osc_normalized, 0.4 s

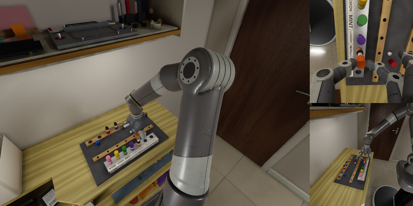R 510 -99 145, 7 1 -100, 100 7 7, 18, tips 0 -22 175, 30 94 177, 0 19 178, -30 94 176. Base. Camera 11 109 841, 64 -42 -65, -56 -83 0

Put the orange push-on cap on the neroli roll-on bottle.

[0.001, -0.002, -0.022, -0.005, 0.004, 0.000, 0.96, 0.000, 0.000, 0.000, 0.000, 0.000, 0.000, 0.000, 0.000, 0.000, 0.000, 0.000, 0.000, 0.000, 0.000, 0.000]
